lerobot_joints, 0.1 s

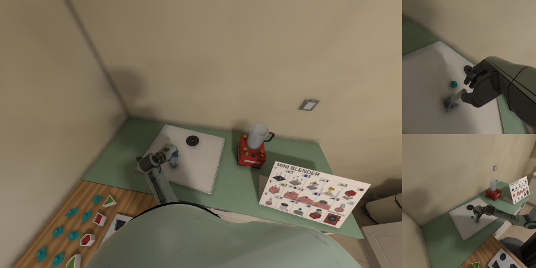R joints -4 5 111 -35 -84 46, 595 -82 138, 11 -13 -99, 65 -74 17, 23, tips 20 35 149, 31 77 150, 8 77 150, -13 48 80. Torso joints 766. Base. Head -29 49. Camera 98 -37 893, 57 -31 -76, -48 -88 0
{"j1.pos": -3.7, "j2.pos": 4.8, "j3.pos": 111.1, "j4.pos": -35.4, "j5.pos": -84.0, "j6.pos": 45.6, "grip.pos": 20, "thumb_x.pos": 19.8, "thumb_y.pos": 35.0, "thumb_z.pos": 148.6, "index_x.pos": 30.6, "index_y.pos": 77.4, "index_z.pos": 149.8, "middle_x.pos": 8.2, "middle_y.pos": 77.2, "middle_z.pos": 150.1, "ring_x.pos": -13.4, "ring_y.pos": 48.2, "ring_z.pos": 79.7, "t1.pos": 765.8, "forward.pos": 0.0, "left.pos": 0.0, "turn_left.pos": 0.0, "pan.pos": -28.6, "tilt.pos": 49.3}

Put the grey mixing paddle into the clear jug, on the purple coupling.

{"j1.pos": -3.7, "j2.pos": 4.2, "j3.pos": 109.5, "j4.pos": -35.6, "j5.pos": -82.1, "j6.pos": 47.0, "grip.pos": 20, "thumb_x.pos": 19.9, "thumb_y.pos": 34.7, "thumb_z.pos": 148.7, "index_x.pos": 30.6, "index_y.pos": 77.3, "index_z.pos": 150.5, "middle_x.pos": 8.2, "middle_y.pos": 76.9, "middle_z.pos": 149.6, "ring_x.pos": -13.4, "ring_y.pos": 48.2, "ring_z.pos": 79.8, "t1.pos": 765.8, "forward.pos": 0.0, "left.pos": 0.0, "turn_left.pos": 0.0, "pan.pos": -28.6, "tilt.pos": 49.3}
